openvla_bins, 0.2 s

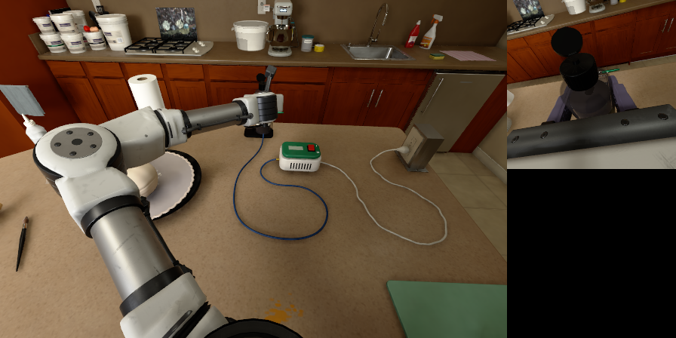R 33 -228 729, 4 -37 93, 100 1 -4, 53. Base. Head 0 42. Camera 1477, 0 -74 -67

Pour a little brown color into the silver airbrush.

97 126 130 128 108 111 117 128 128 128 128 128
